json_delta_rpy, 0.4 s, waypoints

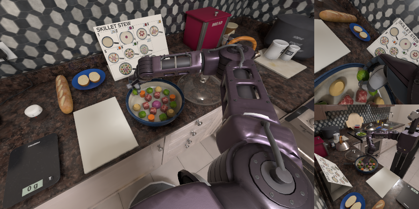R 542 -164 97, -1 0 -100, 99 14 -1, 26, tips 13 20 104, 20 59 105, 5 58 105, -8 37 48, -19 35 43. Base. Camera 117 -40 535, 54 -30 -79, -50 -87 0

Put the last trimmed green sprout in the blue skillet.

{"arm": {"position": {"x": 5.4, "y": -3.6, "z": -12.3}, "rotation": {"roll": -0.2, "pitch": -0.4, "yaw": -3.0}, "grip": 0.14, "thumb": {"thumb_x": 0.7, "thumb_y": 7.9, "thumb_z": -1.7}, "index": {"index_x": -0.5, "index_y": -4.1, "index_z": -0.8}, "middle": {"middle_x": -0.1, "middle_y": -3.6, "middle_z": -1.1}, "ring": {"ring_x": -0.1, "ring_y": -0.4, "ring_z": 0.3}, "little": {"little_x": 0.2, "little_y": 0.1, "little_z": -0.1}}}
